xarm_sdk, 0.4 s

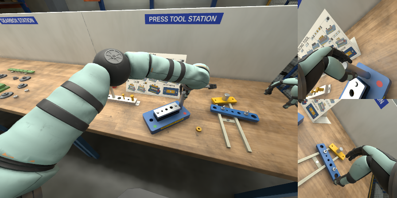R 557 -391 223, 1 0 -100, 97 26 1, 64, tips 13 1 104, 20 77 105, 5 78 105. L 602 -49 142, 2 0 -100, -96 -29 -2, 26, tips 13 -18 105, 20 -57 106, 5 -57 105. Base. Camera 143 19 518, 70 20 -68, 24 -97 -3
right.set_servo_cartesian([556.8, -390.5, 222.5, 179.6, 0.3, 104.9])
right.set_gripper_position(679)
right.move_thumb(12.9, 0.6, 104.4)
right.move_index(19.7, 77.4, 105.2)
right.move_middle(5.1, 77.8, 105.1)
left.set_servo_cartesian([602.0, -48.6, 142.5, -179.1, -0.5, -72.9])
left.set_gripper_position(277)
left.move_thumb(13.3, -18.0, 104.7)
left.move_index(20.3, -56.9, 106.0)
left.move_middle(4.8, -56.8, 105.3)
base.move(0.0, 0.0, 0.0)

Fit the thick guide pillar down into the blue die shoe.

right.set_servo_cartesian([556.6, -390.5, 222.6, 179.6, 0.3, 104.9])
right.set_gripper_position(681)
right.move_thumb(12.8, 0.8, 104.4)
right.move_index(19.6, 77.3, 105.2)
right.move_middle(5.1, 77.6, 105.1)
left.set_servo_cartesian([605.2, -50.3, 104.4, -179.6, -0.4, -72.9])
left.set_gripper_position(453)
left.move_thumb(13.2, -11.4, 104.7)
left.move_index(20.3, -66.5, 105.5)
left.move_middle(4.8, -65.8, 105.3)
base.move(0.0, 0.1, 0.0)
